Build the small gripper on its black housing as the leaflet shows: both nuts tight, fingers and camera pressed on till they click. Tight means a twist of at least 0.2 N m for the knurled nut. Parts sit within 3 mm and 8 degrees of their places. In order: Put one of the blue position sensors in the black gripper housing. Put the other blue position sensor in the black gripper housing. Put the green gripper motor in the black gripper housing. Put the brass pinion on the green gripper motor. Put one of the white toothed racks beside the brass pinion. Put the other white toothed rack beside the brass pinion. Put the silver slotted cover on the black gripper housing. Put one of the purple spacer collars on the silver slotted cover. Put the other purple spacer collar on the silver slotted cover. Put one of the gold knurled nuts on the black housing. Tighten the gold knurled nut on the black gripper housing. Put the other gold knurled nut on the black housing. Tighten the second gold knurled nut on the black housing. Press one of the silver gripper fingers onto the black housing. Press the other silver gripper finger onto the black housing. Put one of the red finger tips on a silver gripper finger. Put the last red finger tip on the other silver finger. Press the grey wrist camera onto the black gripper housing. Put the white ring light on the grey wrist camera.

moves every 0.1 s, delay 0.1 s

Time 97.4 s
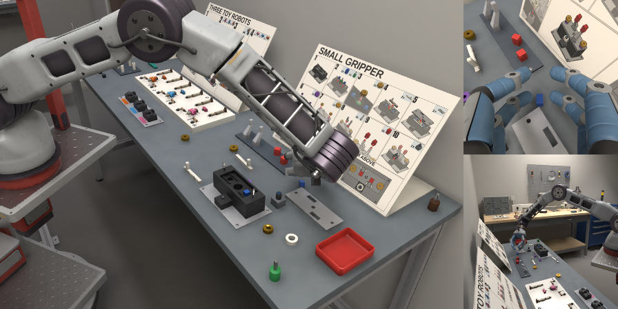C534 R549643444500564576600500499022t518481647i518519647m482519647r482481647e474547415

hold
R499501500
R498506500
R498511501501499500500
R499515501
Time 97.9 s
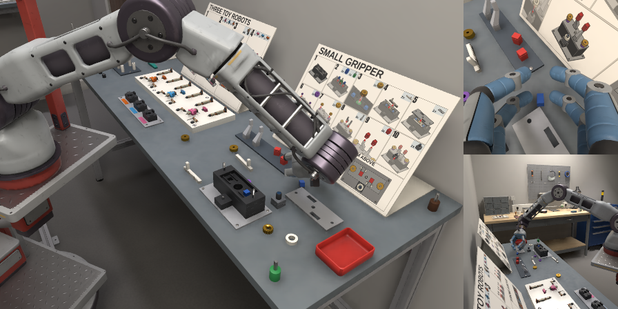C534 R549644444500564576600500499022t518481647i518519647m482519647r482481647e474547415

R500515501500499500500
R500515500
R500513500
R500508500
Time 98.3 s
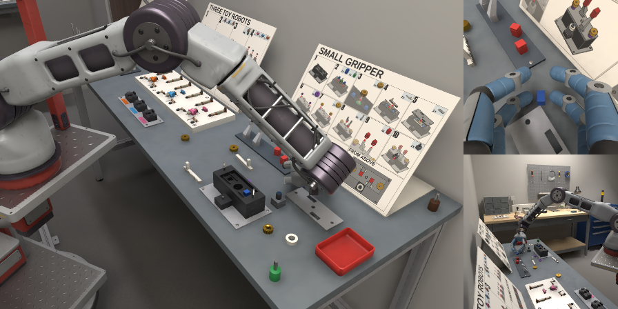C534 R548650445499564577600500501022t518481647i518519647m482519647r482481647e476552414

hold
R500501500
hold
Rt500502500i500498500m500498500r500502500
Rt500505500i500495500m500495500r500505500
Rt500505500m500495500
